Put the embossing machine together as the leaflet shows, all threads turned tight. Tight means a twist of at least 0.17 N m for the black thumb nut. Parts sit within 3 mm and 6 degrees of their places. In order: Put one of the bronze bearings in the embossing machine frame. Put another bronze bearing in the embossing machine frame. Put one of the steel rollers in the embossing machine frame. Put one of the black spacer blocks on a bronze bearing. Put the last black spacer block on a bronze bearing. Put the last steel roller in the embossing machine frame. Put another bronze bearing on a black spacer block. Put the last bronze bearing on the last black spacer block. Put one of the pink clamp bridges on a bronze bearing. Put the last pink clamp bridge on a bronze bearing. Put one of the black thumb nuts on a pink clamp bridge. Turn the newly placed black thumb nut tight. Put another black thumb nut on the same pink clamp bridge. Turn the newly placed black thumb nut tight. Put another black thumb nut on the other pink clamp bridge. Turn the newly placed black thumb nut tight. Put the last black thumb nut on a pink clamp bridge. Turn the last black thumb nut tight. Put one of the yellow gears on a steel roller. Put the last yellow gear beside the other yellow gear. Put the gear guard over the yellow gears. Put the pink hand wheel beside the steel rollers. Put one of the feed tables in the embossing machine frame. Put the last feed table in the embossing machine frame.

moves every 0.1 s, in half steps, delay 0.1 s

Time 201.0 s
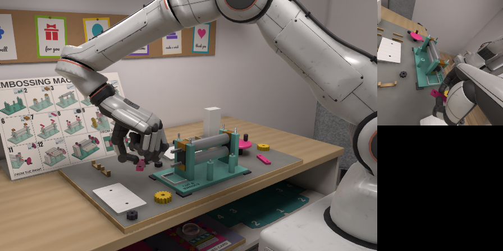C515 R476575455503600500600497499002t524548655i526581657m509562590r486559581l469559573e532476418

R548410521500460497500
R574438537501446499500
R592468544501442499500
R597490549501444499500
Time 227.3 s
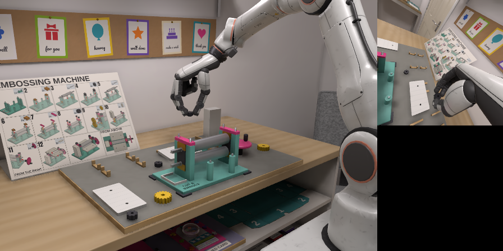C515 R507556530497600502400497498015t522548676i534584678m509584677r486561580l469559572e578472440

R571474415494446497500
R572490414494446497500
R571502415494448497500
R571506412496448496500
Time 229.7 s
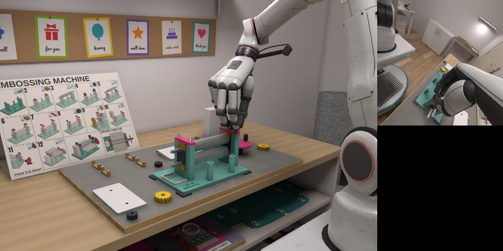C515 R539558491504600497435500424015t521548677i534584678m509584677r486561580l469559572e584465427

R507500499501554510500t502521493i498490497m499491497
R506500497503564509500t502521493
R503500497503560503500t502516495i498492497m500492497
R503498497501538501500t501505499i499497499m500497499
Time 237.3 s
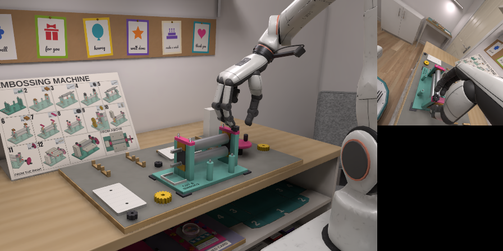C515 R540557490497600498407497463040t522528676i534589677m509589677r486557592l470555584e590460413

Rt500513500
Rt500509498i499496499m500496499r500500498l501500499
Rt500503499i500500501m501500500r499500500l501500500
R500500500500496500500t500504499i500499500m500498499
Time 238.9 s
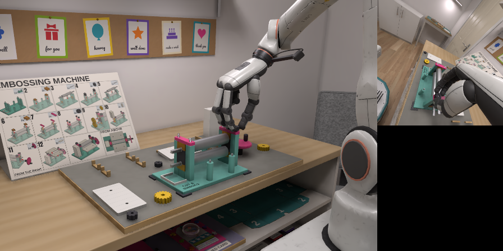C515 R540559490498600497404498472014t521550675i533584677m509587677r486559581l469558574e590460414

R503500497503570500500t502518494i499492497m500489495
R503500497503572500500t502519494r500502499
R501500499503570500500i498492497m499488495
R501498499503564500500
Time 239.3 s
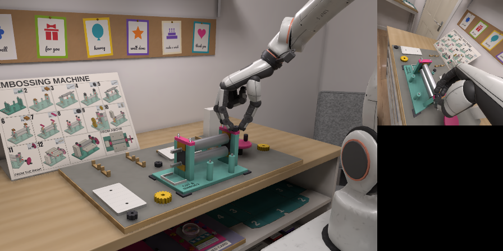C515 R540559490498600498403498525013t521551675i534584677m509586677r486560580l469559572e594458395

R501498499504540502500
R503500500504514502500
R501500501
R501500501501498499500
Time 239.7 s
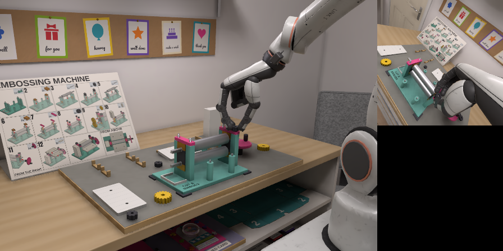C515 R540559490497600500413497549013t521551675i533584677m508586677r486561580l469559572e596459384

hold
hold
R501500501500518500500
R501500501500536500500
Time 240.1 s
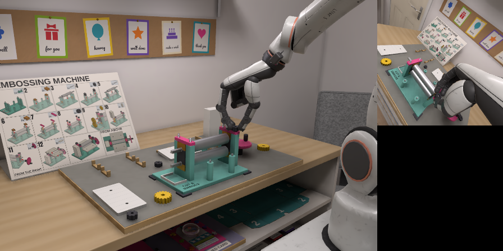C515 R540559490497600500413498550013t522551675i533584677m508586677r486561580l469559572e596459384

R501500499501542499500
R501500499501542499500
R503500500501538499500
R503500500501536499500
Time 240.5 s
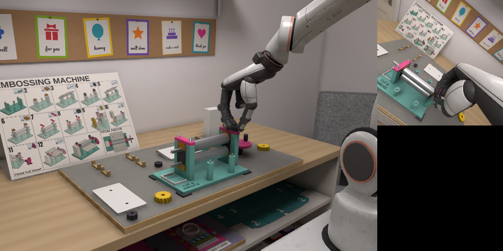C515 R539559490498600501434498575013t522551675i533584677m508586677r486561580l469559572e600461377

R501500499501534499500
R501500499500532500500
R503500500499532499500
R503500500500536497500
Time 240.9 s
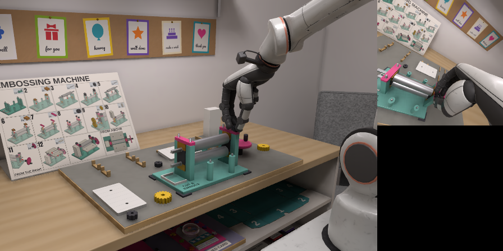C515 R539559489498600502455498589013t522551675i534585677m508586677r486561580l469559572e604462374

R501500499501536499500
R503500500500536500500
R503500500499538499500
R501500501500538497500
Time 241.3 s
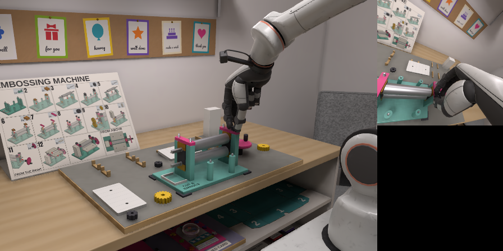C515 R539559489498600502480498598013t522551675i534585677m508586677r486561580l469559572e607462375

R503500500501532499500
R503500500
R504500502499504499500
hold
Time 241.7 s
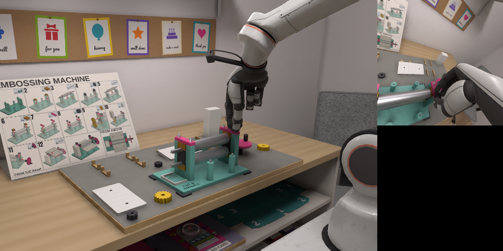C515 R539559490499600503498497600013t522551675i533584677m508586677r486561580l469559572e607461379

hold
R503500500500532500500
R503500500500562500500
R501500501499578499500
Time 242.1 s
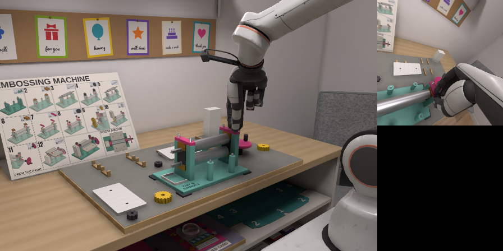C515 R539559490499600503514497599013t522551675i534585677m508586677r486561580l469559572e606460381

R501500501499588499500
R501500501499594499500
R501500501497596497500t500520493i498489497m500488495
R503502500496578498500
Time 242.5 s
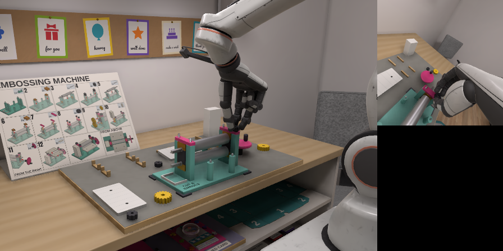C515 R538559490501600503573497568013t522551675i533584677m508585677r486561580l469559572e593458396

R504502499496540498500
hold
hold
R503502497499536499500
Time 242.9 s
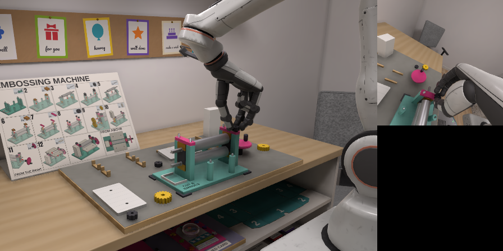C515 R538559491502600502588497547012t520550675i534583677m508585677r486561580l469559572e583459405

R503500497497572500500t503521493i498491497m500487495
R504502499497586500500
R504502499497580500500
R503502497497550500500
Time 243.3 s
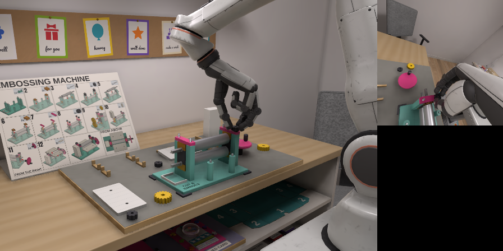C515 R538559491503600501600497498012t520550675i534582677m509585678r486561580l469559572e574463414

Rt505521493i498492497
hold
hold
R502502496499526501500
